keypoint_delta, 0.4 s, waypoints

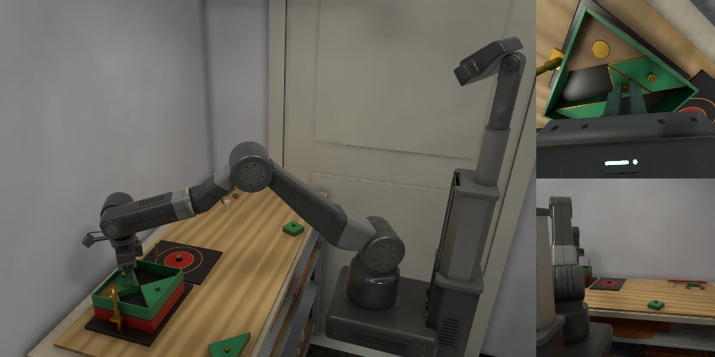R -386 790 996, 0 100 0, -36 0 93, 11. Base. Camera 896, 0 43 90, 100 0 0

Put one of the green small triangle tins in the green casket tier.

R501501500505499482492499518 B500500500
